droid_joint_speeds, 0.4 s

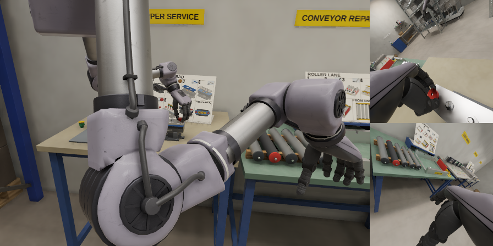R joints -15 22 125 14 -71 13, 401 -340 167, 0 0 -100, 100 0 0, 96, tips 15 -12 123, 26 105 124, 5 106 125, -16 106 122, -40 102 103. L joints 4 30 96 64 -83 -66, 434 348 104, 1 1 -100, -35 94 0, 19, tips 15 -29 124, 22 -64 125, 5 -62 125, -12 -43 56, -28 -40 50. Torso joints 633. Base. Camera -66 -555 444, 47 82 -33, 87 -49 2

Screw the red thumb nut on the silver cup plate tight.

[0.00, 0.00, 0.00, 0.00, 0.00, 0.00, 0.00, 0.000, 0.000, 0.000, 0.000, 0.000, 0.000, 0.000, 0.000, 0.000, 0.000, 0.000, 0.000, 0.000, 0.000, 0.000, 0.58, -0.32, -0.65, -0.31, -1.10, -1.50, 0.79, -0.004, 0.053, 0.017, 0.003, -0.034, 0.010, 0.000, -0.024, 0.008, 0.000, 0.000, 0.000, 0.000, 0.000, 0.000, 0.000, 0.000, 0.000, 0.000]
